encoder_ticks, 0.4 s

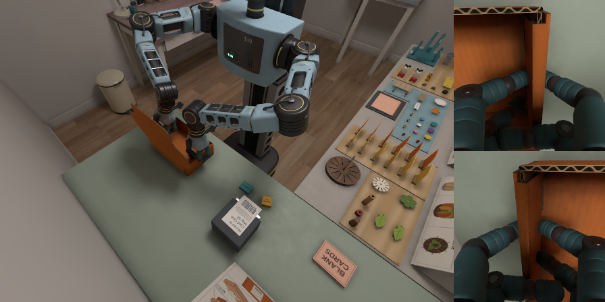R joints 94 26 -110 99 -102 80 163, 480 -115 44, 16 -21 -96, -1 98 -22, 8, tips 19 -8 131, 19 17 130, -19 14 128, -19 20 87. L joints 90 31 -104 101 -103 78 162, 478 109 42, 15 9 -99, 0 100 9, 4, tips 17 13 132, 19 -7 126, -19 -12 135, -19 -20 88. Torso joints 655. Base. Camera 752 515 752, -43 -40 -81, -68 73 0
3123,2346,792,3172,892,2963,3906,8,19,-8,131,19,17,130,-19,14,128,-19,20,87,3070,2406,860,3197,876,2934,3889,4,17,13,132,19,-7,126,-19,-12,135,-19,-20,88,655,0,0,2048

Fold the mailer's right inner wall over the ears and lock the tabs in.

3110,2335,781,3152,891,2964,3902,0,19,-9,131,19,8,128,-19,1,123,-19,20,93,3065,2406,859,3191,878,2929,3885,0,18,1,127,19,5,120,-19,1,131,-19,-20,95,654,0,0,2048
